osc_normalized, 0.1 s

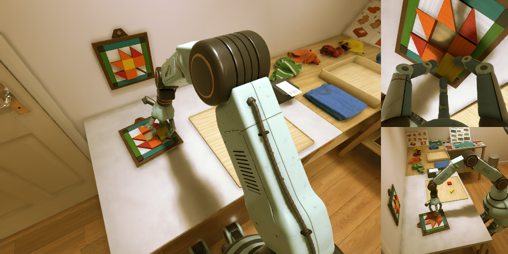R 533 90 71, -4 23 -97, 13 -96 -24, 41, tips 0 -25 145, 28 13 146, -28 13 146. Base. Camera 45 177 664, 58 -27 -77, -43 -90 0

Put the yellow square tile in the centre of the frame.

[0.049, 0.090, -0.011, 0.000, 0.001, 0.011, 0.63, 0.000, 0.000, 0.000, 0.000, 0.000, 0.000, 0.000, 0.000, 0.000, 0.000, 0.000, 0.000]
